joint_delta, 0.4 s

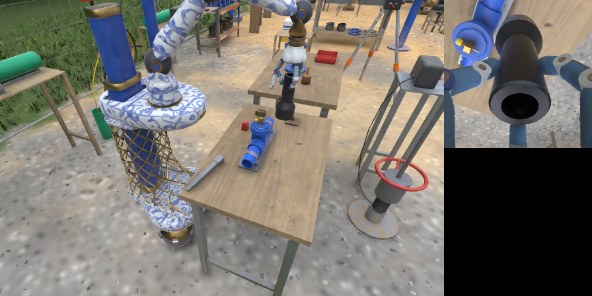R joints -26 35 -17 75 10 71 11, 575 148 1009, 0 0 -100, 100 -3 0, 42, tips 0 -28 146, 26 15 146, -25 14 146. Torso joints 517. Base. Camera 711 -794 1433, -33 70 -64, 91 41 -2

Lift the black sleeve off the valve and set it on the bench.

R504608521476518411509485t500526488i467481480m532482480 B500500500
